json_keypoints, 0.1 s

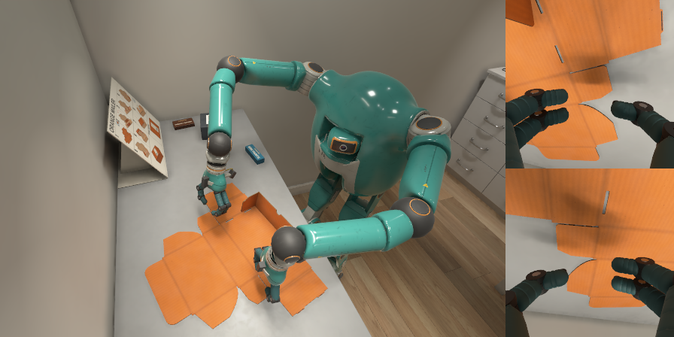R 609 -126 84, 28 8 -96, -9 99 5, 45, tips 0 -31 130, 12 30 131, -12 31 131. L 633 169 80, 3 -23 -97, 43 88 -19, 44, tips 0 31 129, 12 -30 130, -12 -30 130. Base. Camera 906 429 831, -48 -56 -68, -77 64 2
{"right": {"points": [574.8, -135.0, 198.4, 611.7, -158.2, 82.0, 606.1, -93.5, 85.5], "thumb": [0.0, -31.5, 129.9], "index": [11.5, 30.5, 130.7], "middle": [-11.5, 30.8, 130.7]}, "left": {"points": [628.9, 196.0, 197.0, 646.2, 197.2, 74.0, 618.9, 140.3, 86.4], "thumb": [0.0, 31.3, 129.4], "index": [11.5, -30.3, 130.4], "middle": [-11.5, -30.0, 130.3]}, "base": [0.0, 0.0, 0.000]}

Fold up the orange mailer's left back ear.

{"right": {"points": [570.1, -130.9, 150.6, 606.7, -154.4, 34.0, 601.1, -89.3, 37.5], "thumb": [0.0, -31.3, 129.8], "index": [11.5, 30.7, 130.7], "middle": [-11.5, 31.6, 130.6]}, "left": {"points": [623.7, 197.9, 146.0, 640.7, 199.1, 22.9, 613.3, 142.2, 35.4], "thumb": [0.0, 31.5, 130.2], "index": [11.5, -30.5, 130.5], "middle": [-11.5, -29.6, 130.6]}, "base": [-0.1, 0.0, 0.000]}
